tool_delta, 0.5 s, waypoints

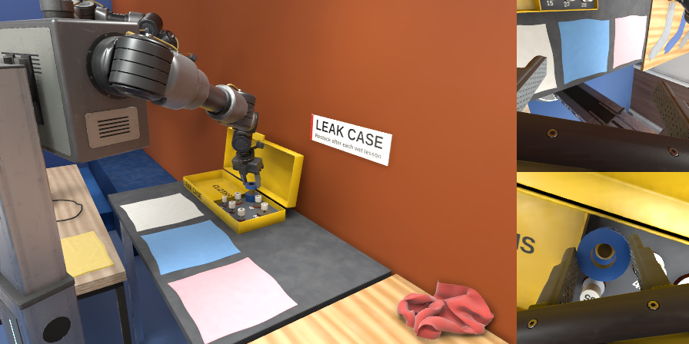R -21 531 1339, 16 94 30, 88 0 -48, 51. L -269 171 1350, 39 76 -52, 20 -62 -76, 110. Base. Camera 1427, 0 34 94, 100 -1 0

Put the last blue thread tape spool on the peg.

R499500505500500500495 L500500500 B500500500
